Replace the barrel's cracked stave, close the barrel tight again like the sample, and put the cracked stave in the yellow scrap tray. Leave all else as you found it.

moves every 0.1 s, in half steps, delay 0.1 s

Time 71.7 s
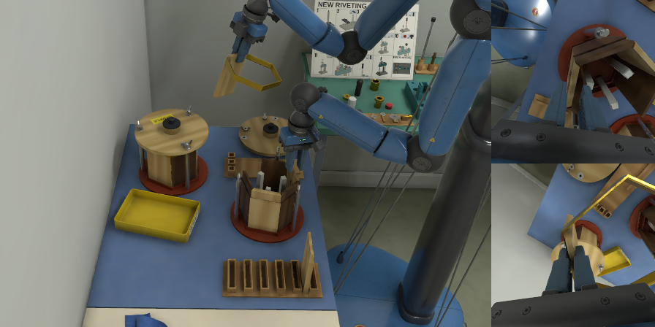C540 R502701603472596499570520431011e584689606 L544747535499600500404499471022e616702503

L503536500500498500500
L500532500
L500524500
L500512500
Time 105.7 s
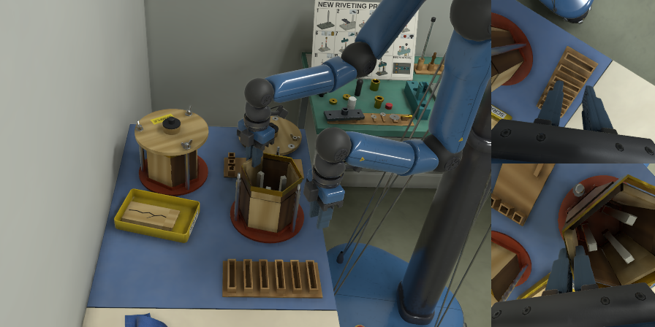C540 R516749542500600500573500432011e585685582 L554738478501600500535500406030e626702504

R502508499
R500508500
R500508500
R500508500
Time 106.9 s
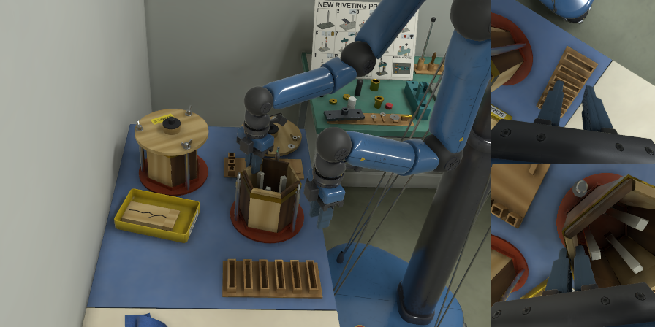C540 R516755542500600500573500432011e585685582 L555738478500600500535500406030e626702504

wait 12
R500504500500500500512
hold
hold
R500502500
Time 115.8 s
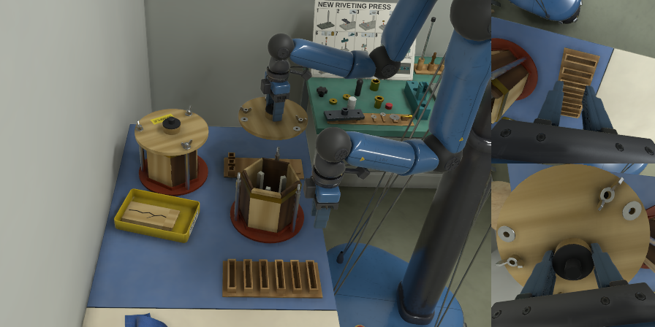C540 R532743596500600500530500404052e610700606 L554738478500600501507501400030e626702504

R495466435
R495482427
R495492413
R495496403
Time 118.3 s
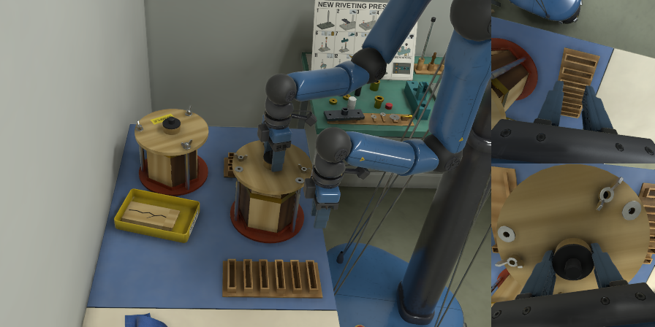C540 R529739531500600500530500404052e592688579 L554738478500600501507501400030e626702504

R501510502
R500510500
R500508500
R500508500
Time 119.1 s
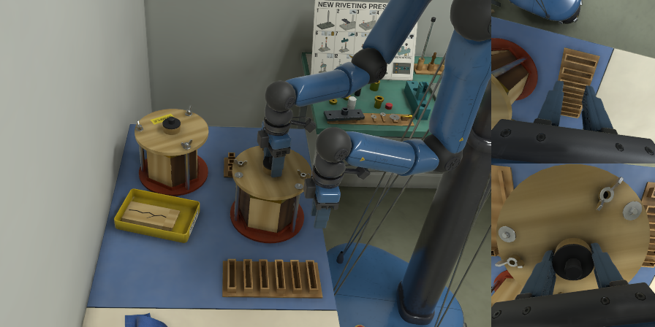C540 R529744531500600500529500404052e592688579 L554738478500600501507501400030e626702504

R500508500
R500504500
hold
hold
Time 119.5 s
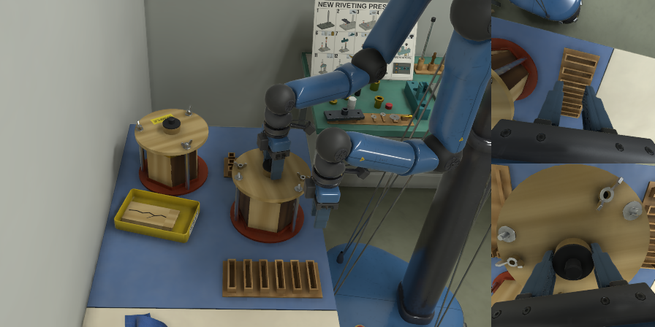C540 R529745531500600500530500404052e592688579 L554738478500600501507501400030e626702504

hold
R500498500
hold
hold
hold
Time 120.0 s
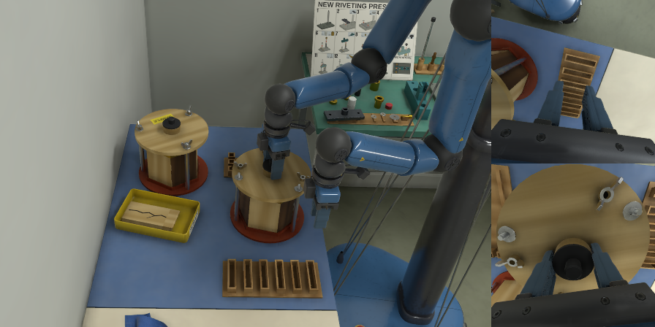C540 R529745531500600500529500404052e592688579 L554738478500600501507501400030e626702504

R500500500500500500520
hold
hold
hold
hold
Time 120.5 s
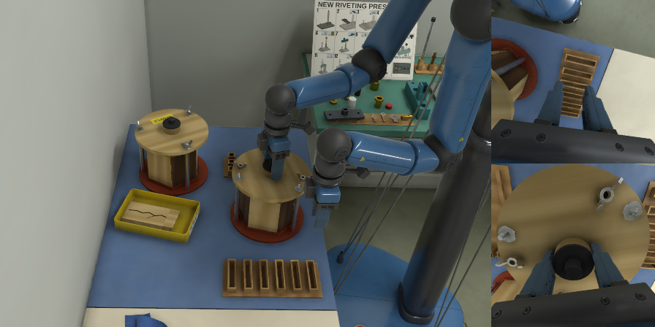C540 R529745531500600500529500404061e592688579 L554738478500600501507501400030e626702504

hold
R500496500500502500500
R501490502500508500500
R501478502500516500500
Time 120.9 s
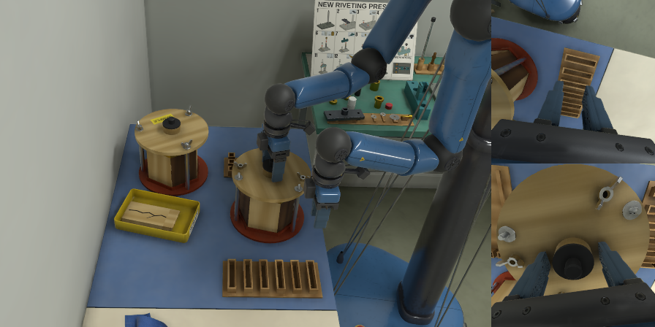C540 R529745531500600500528500404072e592688579 L554738478500600501507501400030e626702504

R501458502500528500500
R493448500500538500460
R478460503500542500500
R459476504500544500500
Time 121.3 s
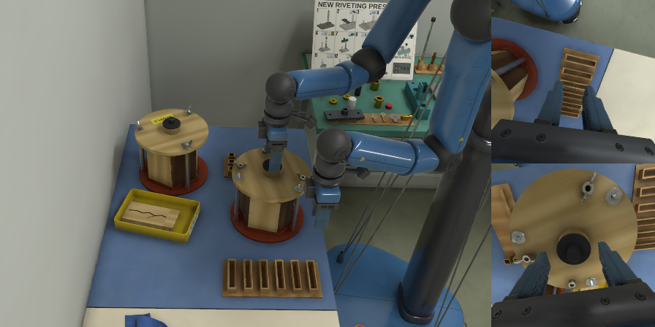C540 R527736531500600500505500400072e592687579 L554738478500600501507501400030e626702504

R437490508500548500500
R425502511500552500500 L500500503500502500500
R434516510500548500500 L498500514500506500500
R450524506500538500500 L496500532500512500500
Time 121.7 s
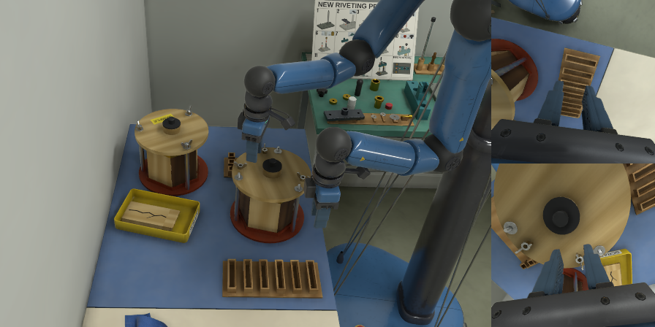C540 R514735533500600500467500406032e582681576 L554738478500600501506501400030e626702504

R471522504500526500500 L494498558500522500500
R485514503498516501500 L493498581500532500500
R494506502498508501500 L493500598500540500500
L490500607500544500500
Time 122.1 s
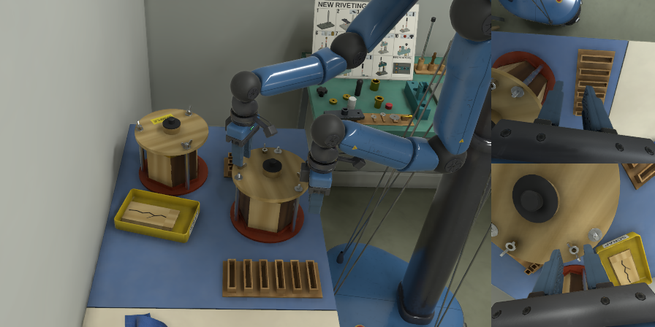C540 R507739534501600500451500413032e576675575 L553738493500600500486500401030e628702503

L488500609500544500500
L488500604501540502500
L490500590503536500500
L492502569502528499500
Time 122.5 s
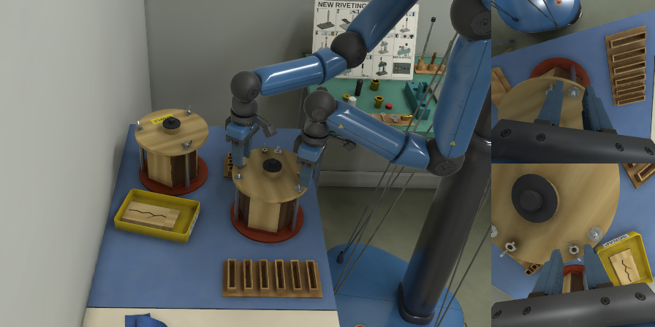C540 R507740534500600500450500413032e575675575 L550738516500600499456499410030e626702500

L496504542500518500500
L499508520501510502500
L499504506503504500500
L500500500502502499500
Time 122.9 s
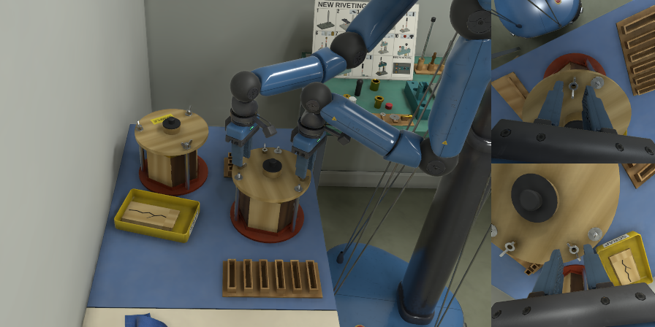C540 R507740534500600500450500413032e576675575 L550739524500600499445499417030e623702500

hold
hold
R499510498501502502500 L498500501500506500500
R499522498 L500500500500514500500
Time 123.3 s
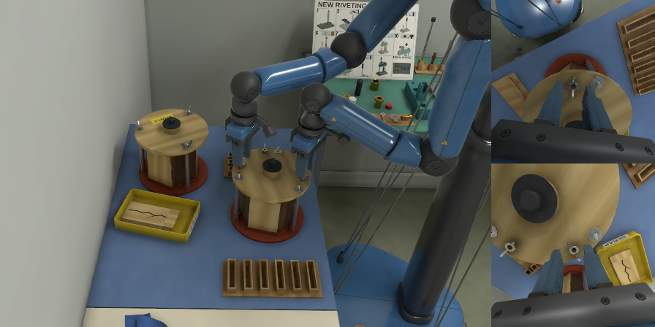C540 R507740534500600500450500413032e576675575 L549739524500600500444500417030e623702500

R499526498500502500500 L500500500500524500500
R499524498 L500502500500532500500
R500514500 L500510500500526500500
L500520500500516500500
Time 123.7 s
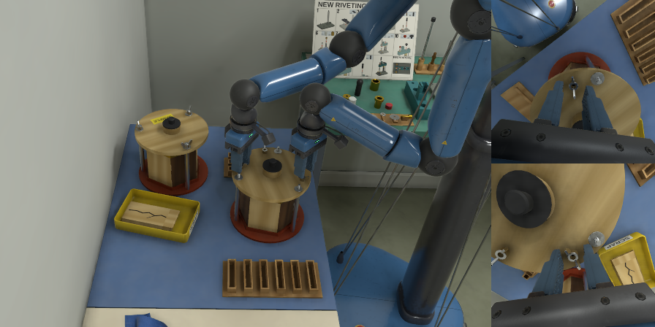C540 R507745533500600500449500414032e575674574 L549740524500600500429500430030e622702500

L500526500
L502526499
L502514499
L500504500
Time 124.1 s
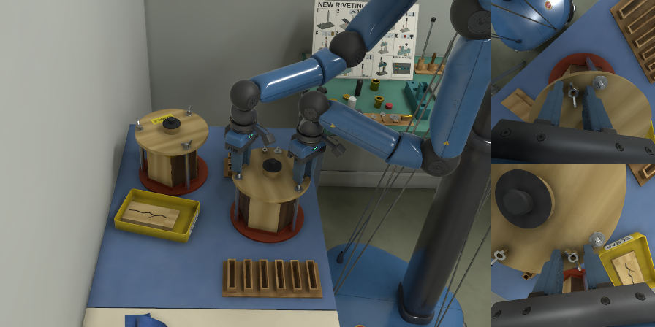C540 R507745534500600500449500414032e575674574 L549745524500600500426500433030e624702500

hold
R500498500500500500468 L500500500501500502470
hold
hold
hold
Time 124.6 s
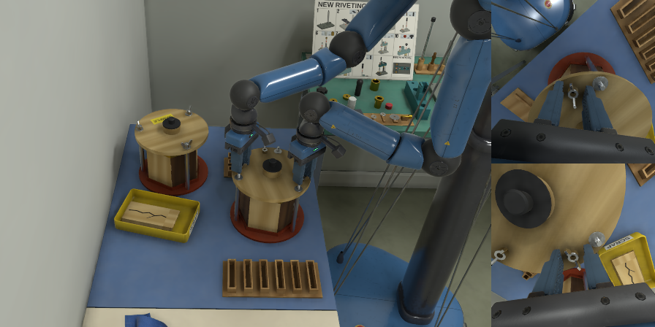C540 R507745534500600500449500414032e575674574 L549746524500600500426500433030e624702500

R500500500
hold
hold
hold
R500498500500476500500
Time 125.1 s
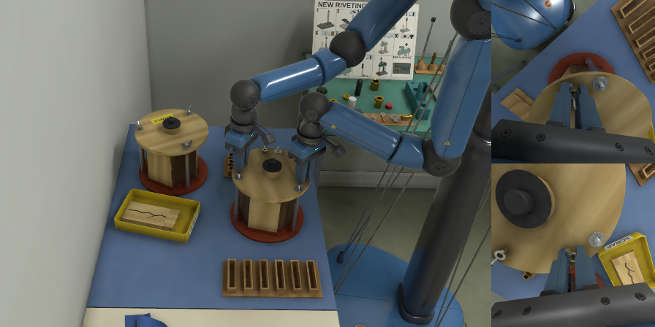C540 R507745534500600500449500414013e575674574 L549746524500600500426500433013e624702500

R500494500500450500500 L500498500500498500500
R500490500500424500500 L500496500500478500500
R500486500500404500500 L500492500500454500500
R500486500500396500500 L501488502500426500500
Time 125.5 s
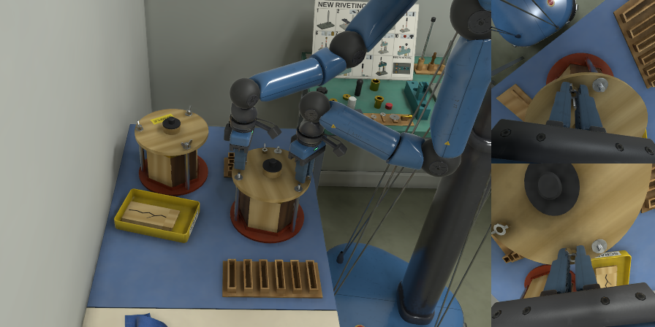C540 R507744533500600500492500400013e575674575 L549745524500600500435500424013e624702500

R500486500500394500500 L501484502500404500500
R502486499500394500500 L500484500500396500500
R500488497500396500500 L500486500500396500500
R500494493500396500500 L498488497500396500500
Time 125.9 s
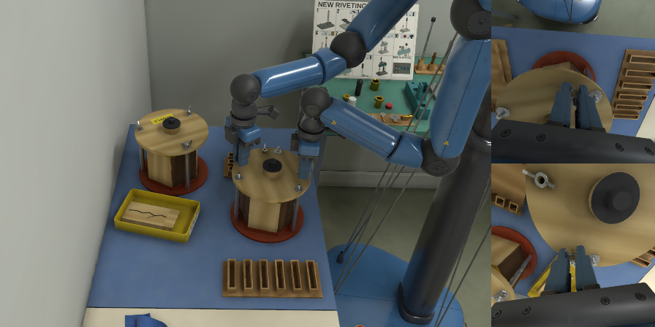C540 R507741533500600500567500426013e575674575 L549742524500600500501500400013e624702500

R499498488500394500500 L497490492500398500500
R500498486500394500500 L498496490502396499500
R500498486501394502500 L496498488500396500500
R498500487501392502500 L495500486500396500500
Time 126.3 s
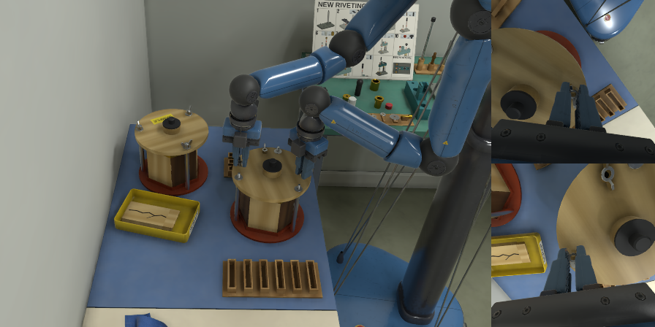C540 R507740531500600500600500497013e574672573 L549740522500600500572500431013e623702500

R498500487500392500500 L495500486500394500500
R500498486500394500500 L495498486500394500500
R501500487500394500500 L495498486500394500500
R498500487500394500500 L494500485498394501500
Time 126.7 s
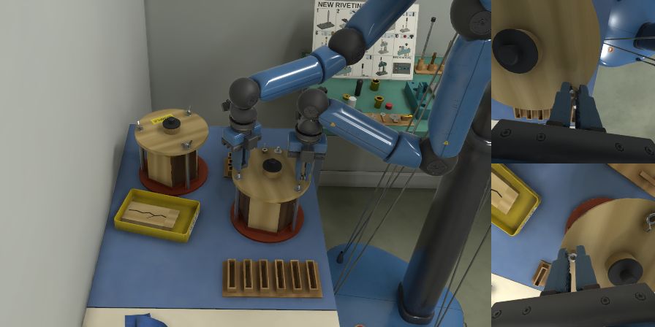C540 R507740528500600500570500572013e573670571 L548740519500600500600500505013e623702501

R498498487500394500500 L495500486498394501500
R501498487500394500500 L495500486500396500500
R501500487500398500500 L495500486500402500500
R498502490500420500500 L498500490500424500500
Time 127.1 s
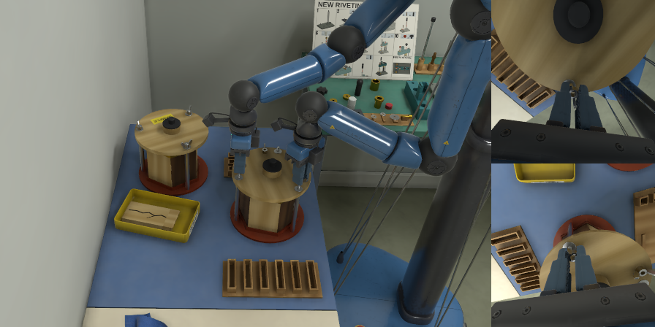C540 R506740525500600500496500600013e572667569 L546740516500600500565500576013e622702501

R498502494500448500500 L498502494500450500500
R500508497500474500500 L500508497500476500500
R502512499 L500514500500492500500
R500512500 L500514500
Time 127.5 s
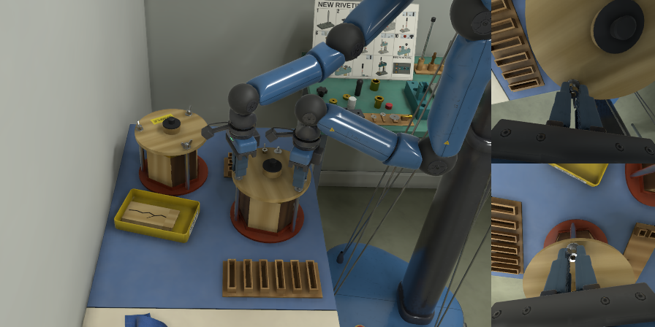C540 R506742523500600501463499593013e571665567 L546742515500600500538500593013e622702501

R500512500 L500512500
R500508500499500498500
hold
hold
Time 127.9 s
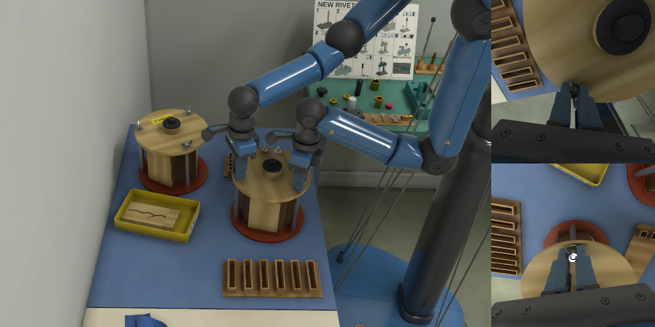C540 R506743524500600500463500593013e569663567 L546744514500600500537500593013e623702501

R502504499500546500500 L500502500500548500500
R502504499498592501500 L500502500500594500500
R502504499498608501500 L500502500501608502500
R502504499500610500500 L500502500501610502500
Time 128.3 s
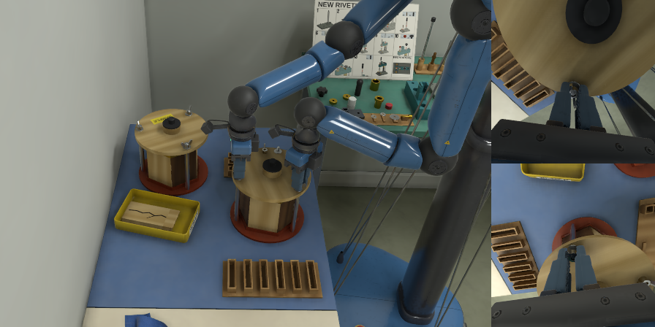C540 R506743524500600500506500600013e570663567 L546744514500600500574500567013e623702501

R502504499500612500500 L500502500500612500500
R502504499498612501500 L500502500500610500500
R502504499500610500500 L500502500500610500500
R502504499500610500500 L500502500500610500500
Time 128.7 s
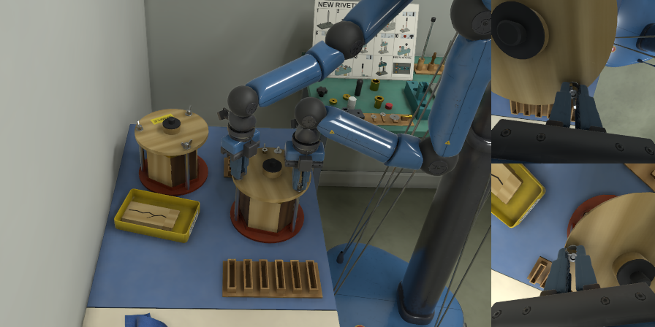C540 R506743524500600500578500562013e570663567 L546744515500600499600500490013e623702501

R502504499498610501500 L500502500502610499500
R502504499500610500500 L500502500502610499500
R500504497500612500500 L500502500500610500500
R500504497500612500500 L500502500500610500500
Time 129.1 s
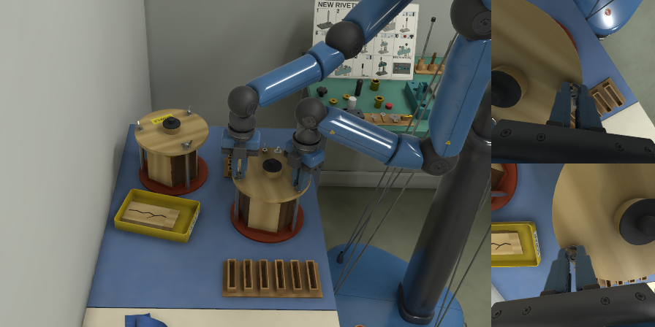C540 R506743524500600500599500484013e570664567 L546744514500600500559500420013e623702501

R500504497500610500500 L500502500502610499500
R499504498500610500500 L500502500500610500500
R499504498500610500500 L500502500500610500500
R499504498500610500500 L500502500499610498500
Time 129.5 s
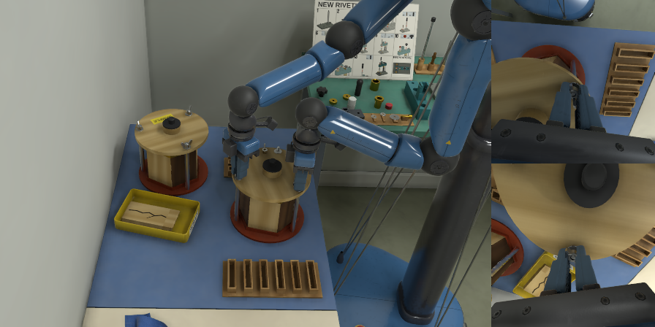C540 R506744524500600500554500416013e570663567 L546744514499600500480500402013e623702501

R499504498500612500500 L500502500499610498500
R500504500500612500500 L500502500500610500500
R500504500500610500500 L500502500500610500500
R500504500500610500500 L500502500499608498500
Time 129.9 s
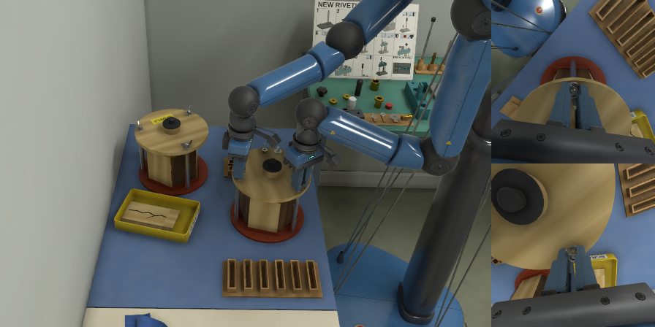C540 R506744524500600500473500404013e570664567 L546744514500600500413500450013e623702501

R500504500500610500500 L500502500500608500500
R500504500500610500500 L500502500500608500500
R500504500500612500500 L500502500498610501500
R500504500500612500500 L500502500500610500500
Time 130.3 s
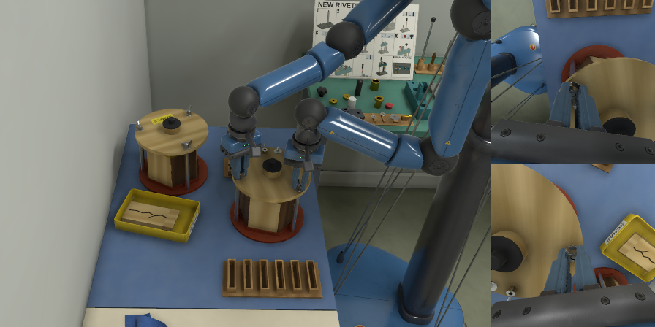C540 R506744523500600500411500455013e570664567 L546744514500600500405500530013e623702501

R500504500500610500500 L500502500500608500500
R500504500500610500500 L500502500498608501500
R500504500500610500500 L500502500500608500500
R500504500500604500511 L500502500500602500511
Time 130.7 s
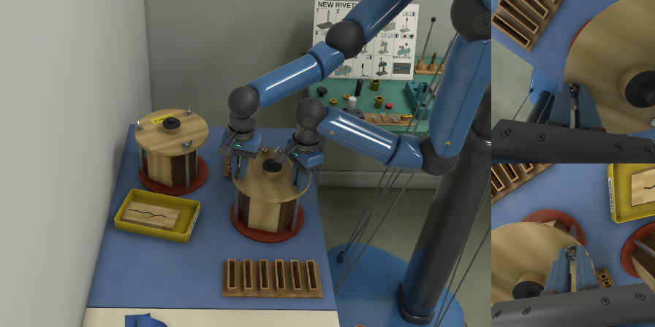C540 R506744523500600500407500536013e570663567 L546744514500600500459500591013e623702501

R500504500500564500500 L500502500500564500500
R500504500500522500500
hold
R500502500500502500500
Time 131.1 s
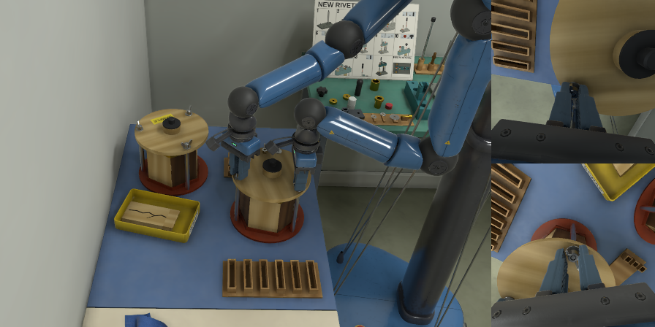C540 R506744524500600500427500569024e569663567 L546744514500600500496500600013e623702501

hold
hold
hold
R500500500500492500522 L500500500500492500522
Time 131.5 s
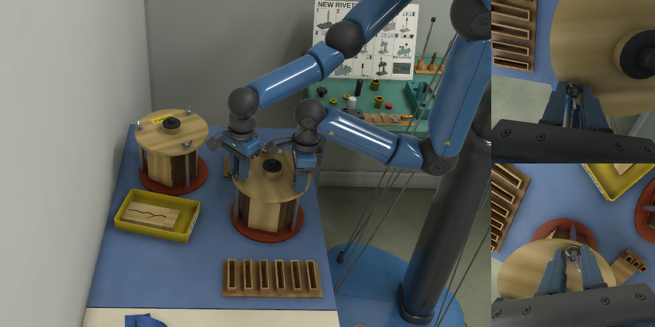C540 R506744523500600500428500569024e569663567 L546744514500600500496500600024e623702501

R501500502500454500500 L500500500500454500500
R500500500500412500500 L500500500498412501500
R500500500500396500500 L501498502498394501500
R502498499500392500500 L501498502500392500500
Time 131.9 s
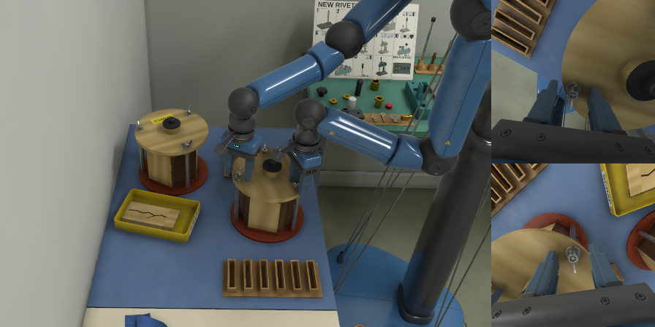C540 R506744523500600500405500530046e569663567 L546744515500600500453500588046e623702501

R503500500500390500500 L500500500500392500500
R501500502500392500500 L500500500500392500500
R500500500500392500500 L500500500500390500500
R500500500500392500500 L500500500500392500500
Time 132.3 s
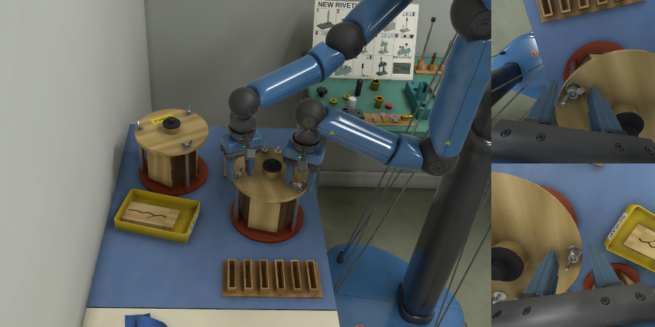C540 R506744524500600500414500450046e570664567 L546744515500600500403500524046e623702501

R500500500500390500500 L500500500500392500500
R500500500500390500500 L500500500500392500500
R500500500500392500500 L500500500500390500500
R501500502502392499500 L500500500500390500500
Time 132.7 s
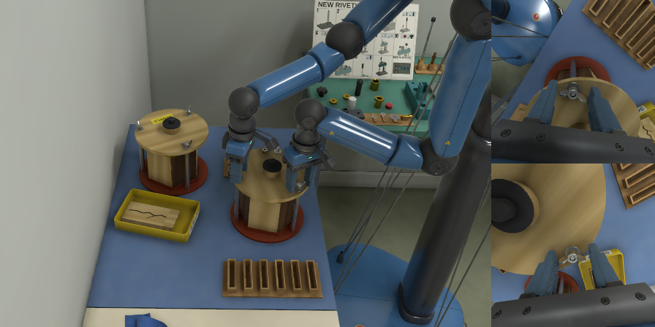C540 R506744523500600500480500402046e570664567 L546744515500600500417500444046e623702501

R501498502502392499500 L500500500500392500500
R500498500500392500500 L500498500500392500500
R500500500500390500500 L500498500500392500500
R500500500500390500500 L500500500500392500500
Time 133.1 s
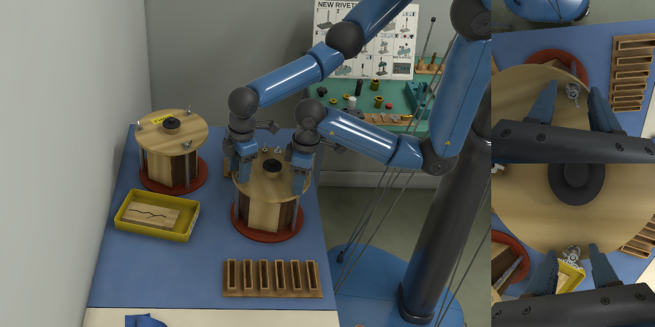C540 R506744524500600500559500419046e570664567 L546744515500600500486500401046e623702501

R502500499500392500500 L503500500500390500500
R502500499500392500500 L503500500500390500500
R500500500500390500500 L500500500500392500500
R500498500500392500500 L500500500500392500500
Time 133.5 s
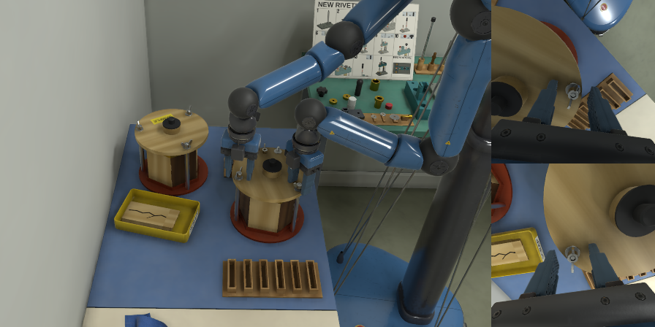C540 R506744523500600500600500490046e570663567 L546744515500600500564500424046e623702501

R500498500500392500500 L500498500500390500500
R500500500500392500500 L500498500500392500500
R500500500500392500500 L500500500500392500500
R500498500500390500500 L500500500500390500500
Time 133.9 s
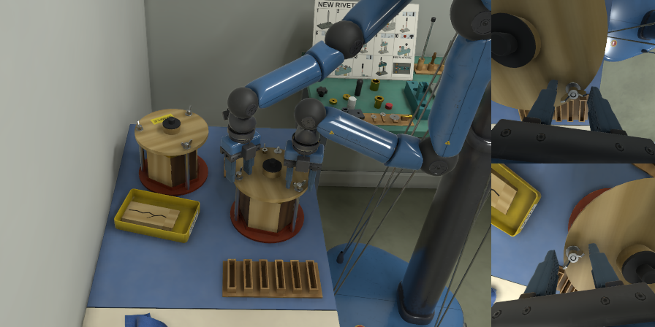C540 R506744523500600500574500567046e569663567 L546744515500600500600500497046e623702501

R500498500500392500500 L500500500500392500500
R500500500500392500500 L500500500500392500500
R500500500500390500500 L501500502500392500500
R500498500500398500500 L501498502500400500500
